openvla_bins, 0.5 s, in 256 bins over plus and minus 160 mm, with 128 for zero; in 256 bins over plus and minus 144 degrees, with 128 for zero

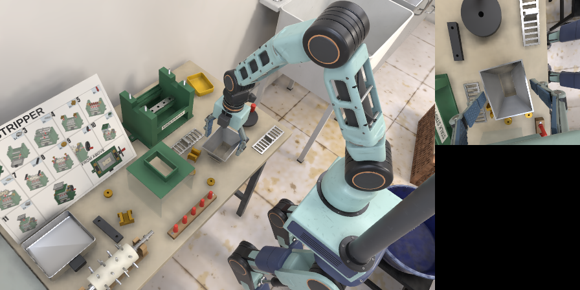R 20 -10 1169, -14 59 79, 83 51 -24, 112. Base. Camera 1749, 13 -59 -80

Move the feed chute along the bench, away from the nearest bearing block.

128 128 128 128 128 128 156 128 128 128
